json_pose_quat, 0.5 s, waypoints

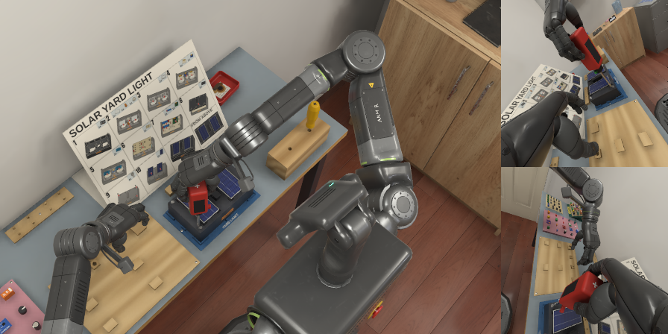R 371 0 1068, 0 2 -100, 57 82 2, 35, tips 14 20 124, 23 70 125, 6 70 125, -10 44 56, -22 42 50. L 433 150 985, 3 -14 -99, -20 97 -14, 64, tips 15 -8 124, 24 -86 125, 6 -86 125, -10 -40 66, -22 -39 60. Base. Camera -116 462 2347, 30 -41 -86, -73 -68 6
{"right": {"position": [0.371, 0.000, 1.068], "rotation": [0.002, -0.299, -0.954, -0.012], "gripper": 0.035, "thumb": [0.014, 0.020, 0.124], "index": [0.023, 0.070, 0.125], "middle": [0.006, 0.070, 0.125], "ring": [-0.010, 0.044, 0.056], "little": [-0.022, 0.042, 0.050]}, "left": {"position": [0.433, 0.150, 0.985], "rotation": [0.008, -0.102, 0.992, -0.070], "gripper": 0.064, "thumb": [0.015, -0.008, 0.124], "index": [0.024, -0.086, 0.125], "middle": [0.006, -0.086, 0.125], "ring": [-0.010, -0.040, 0.066], "little": [-0.022, -0.039, 0.060]}, "base": [0.000, 0.000, 0.000]}

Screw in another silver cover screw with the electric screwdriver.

{"right": {"position": [0.370, -0.001, 1.064], "gripper": 0.021, "thumb": [0.022, 0.068, 0.103], "index": [0.021, 0.044, 0.116], "middle": [0.005, 0.046, 0.115], "little": [-0.021, 0.041, 0.051]}, "left": {"position": [0.433, 0.151, 0.985], "rotation": [0.008, -0.102, 0.992, -0.069], "middle": [0.006, -0.087, 0.125], "little": [-0.021, -0.039, 0.060]}}
